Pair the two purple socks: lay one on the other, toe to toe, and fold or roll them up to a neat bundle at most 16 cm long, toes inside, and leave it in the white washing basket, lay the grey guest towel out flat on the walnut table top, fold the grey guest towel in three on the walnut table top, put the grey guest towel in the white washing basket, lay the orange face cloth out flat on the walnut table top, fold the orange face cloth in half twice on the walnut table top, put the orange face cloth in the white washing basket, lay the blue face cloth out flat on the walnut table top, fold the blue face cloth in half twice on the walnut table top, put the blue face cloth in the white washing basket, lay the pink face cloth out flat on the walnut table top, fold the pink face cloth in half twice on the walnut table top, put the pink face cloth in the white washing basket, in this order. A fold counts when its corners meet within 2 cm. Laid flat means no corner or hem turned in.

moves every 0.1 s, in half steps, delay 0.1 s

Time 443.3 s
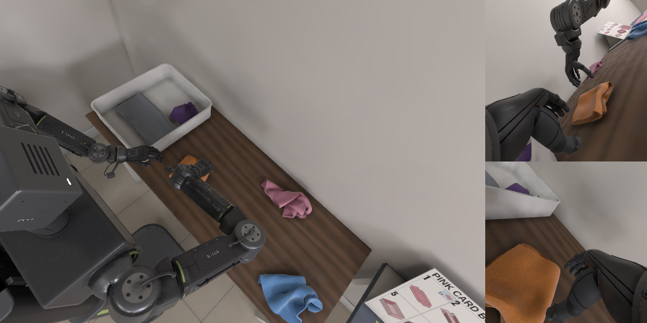C563 R483739353501600501555499583067t513499604i518579605m503579605r489580603l477579590e526682279 L437739357554584513419555482046t512489604i518431605m503431605r489431602l477430591e337672368

R455518523499504502500e470488553 L459514461503496482500
R468518516499502502500e475496536 L464512465504496485500
R480520510e482498524 L467512467504496485500
R488524506e487498518 L470512470504496488500
R492526501e489498514 L472514474503498490500
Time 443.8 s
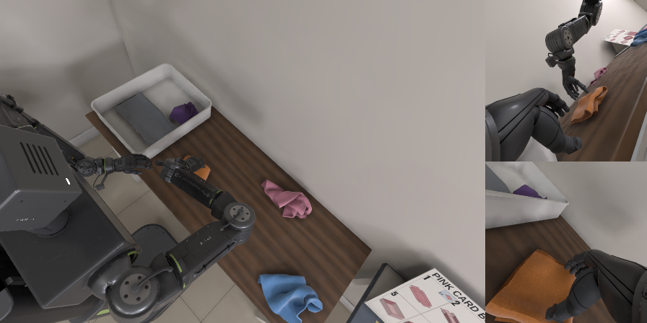C563 R478743356500600500556500583068t513499604i518579605m503579605r489580603l476580590e520681288 L430742351562577516425564481046t512489604i518431605m503431605r489431602l477430591e335674365

R492528501e489504512 L474514475503498490500
R494528501e490510507 L476514479503498490500
R496530502 L478512479502498491500
R496528499 L482512481502498494500
R498524499 L486508485502498494500
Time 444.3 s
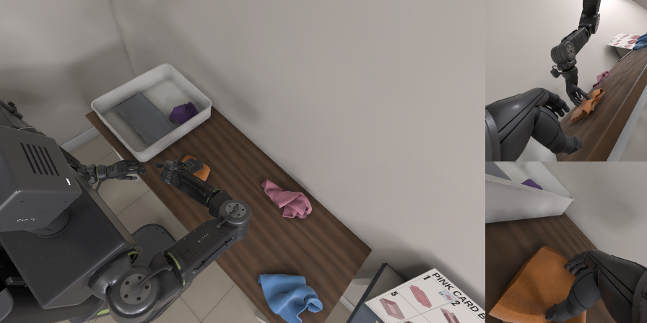C563 R476750357500600500556500583068t513499604i518579605m503579605r489580603l476580590e518683290 L425744347567572519431569481046t512489604i518431605m503431605r489431602l477430591e333678362

R500516497 L490506490
hold
R500506497r500500499
Ri499500500m501500500
hold
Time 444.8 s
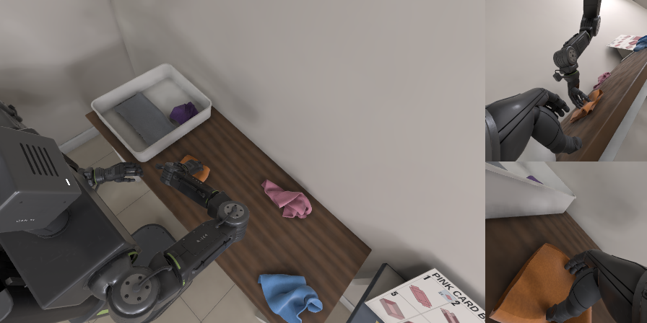C563 R476752357500600500556500583068t512499604i517580605m503580605r489581602l476580590e517684290 L424745346568571520432571481046t512489604i518431605m503431605r489431602l477430591e333679361

hold
hold
Rr500499501
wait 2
Rr501499500
R500502497499498502500
R498504496499494502500m501501501
R498504493498488503500r500499500
R498504493498484503500
R496504492499480502500i501499500
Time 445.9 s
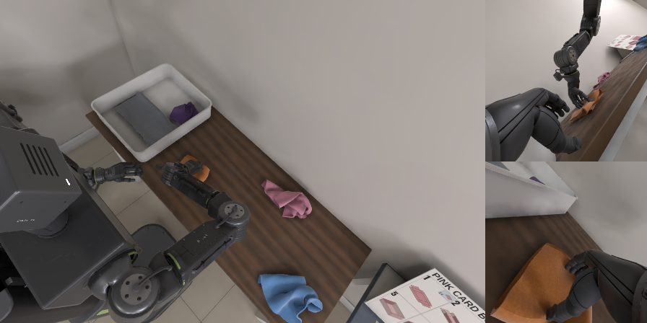C563 R476752357499600499552501585069t513499604i517580605m503580606r490580602l476580590e519683289 L424745346568571520432571481046t512489604i518431605m503431605r489431602l477430591e333679361

R493504492499474502500m501500500
R493504492500466500500e512486494
R493504492500462500500m501499500r499499501e515480494
R492504491499458502500
R492504491499456502500
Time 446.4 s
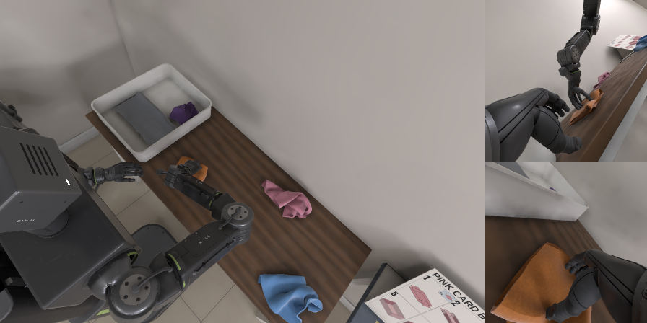C563 R475752356500600499532501595068t514500605i518580605m503580605r489580602l476580590e522680287 L424745346568571520432571481046t512489604i518431605m503431605r489431602l477430591e333679361

R492504491499454502500i500498500
R492504491499456502500i500498501
R492504491499458502500t498499500
R490504490499460502500r500500499e508474503
R490504490500460500500
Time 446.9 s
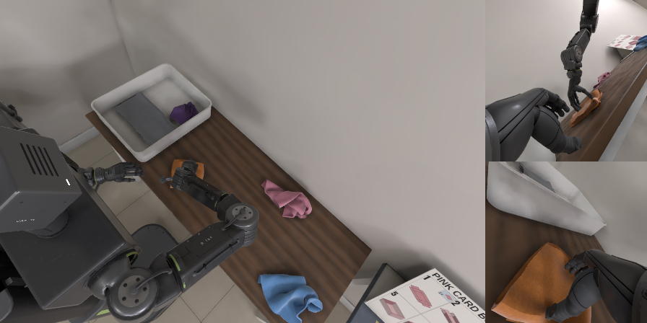C563 R473752355500600499500501600068t513499605i518580606m503579605r489579603l476580590e524675286 L424745346568571520432571481046t512489604i518431605m503431605r489431602l477430591e333679361

R490504490500460500500r500501499
R490504490499460502500
R490502490499460502500
R490504490499460502500t498499500m500501500
R490504490497460500500r501500501e496478512
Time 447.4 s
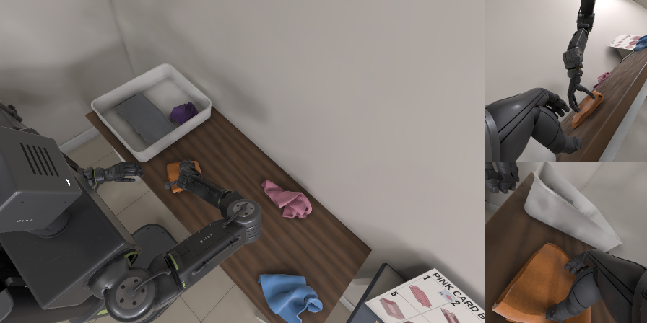C563 R470752353500600499468501595068t513499605i518579606m503579605r489580602l476580590e525669288 L424745346568571520432571481046t512489604i518431605m503431605r489431602l477430591e333679361

R490504490498460499500i500499500e494484511
R490504490500460500500e492482514
R490504490500460500500e489470522
R490504490499460502500e481462531
R488504489497460500500e470450543
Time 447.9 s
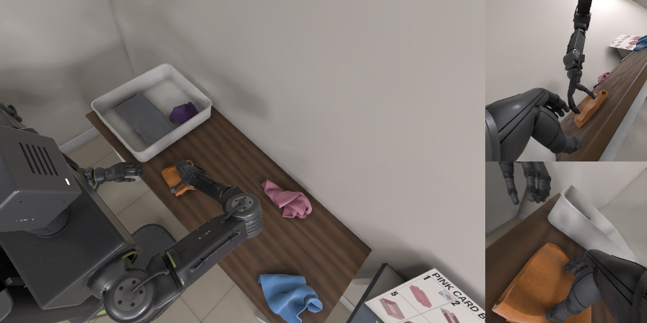C563 R469752352501600499443501582068t512499605i517579606m503579605r490580602l476580590e524663291 L424745346568571520432571481046t512489604i518431605m503431605r489431602l477430591e333679361

R490504493500462500500i501499500m501502501e459438551
R492504494501464498500e480480523
R492504494500464500500r500501500e507534488
R490502490497464500500t500500499i501500499e521566468
R491504488499470502500m501503500r499501499e519566469
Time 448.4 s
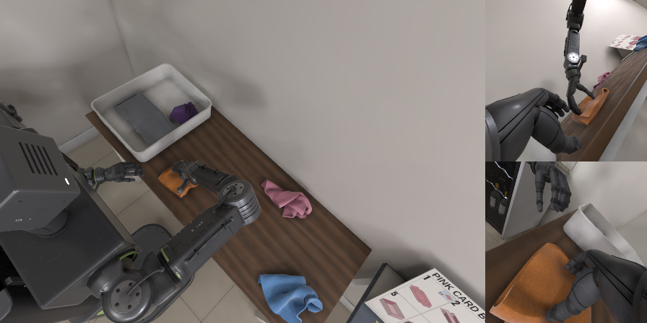C563 R467752351502600500423501564068t512498605i518579605m503579606r490580603l476580590e522662293 L424745346568571520432571481046t512489604i518431605m503431605r489431602l477430591e333679361

R494502491499478502500e512552474
R496502492500486500500t500501500
Ri500500501
hold
R498504496t500501501
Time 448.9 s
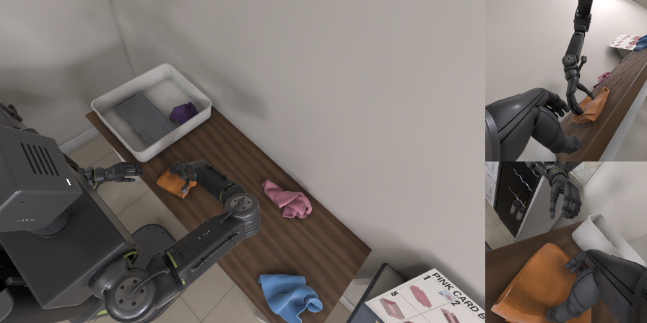C563 R466752350501600500415501553068t512499604i518579605m504580605r489581602l476580590e524668290 L424745346568571520432571481046t512489604i518431605m503431605r489431602l477430591e333678361

Rr500499501
hold
L498500496
R496504495i500501500e501512496 L494502491
R493504490r500499500e501514496 L488504483501500498500
R491504486e503518490 L481506476501500496500
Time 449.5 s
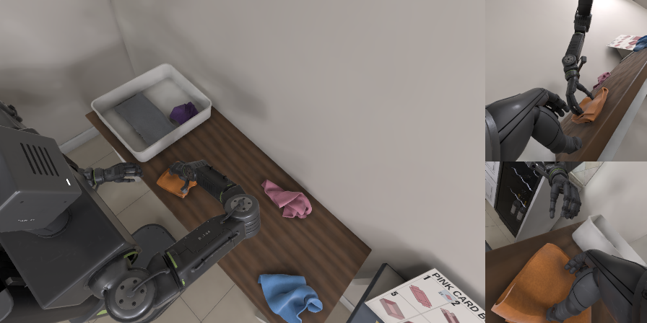C563 R465752350501600500415501553068t511499605i517579605m504580605r489580602l476580590e524669289 L423746344568570520432571481046t512489604i518431605m503431605r489431602l477430591e333679361

R486504482t501501500m500502500e503518490 L477508470
R484504481e502516491 L477510470501500496500
R483504480498498499500t502500500m500502500e501510496 L479510472502500497500
R483504480e500510497 L481510473502500497500
R481504478497496500500t503500500i501500500 L481512476501500496500
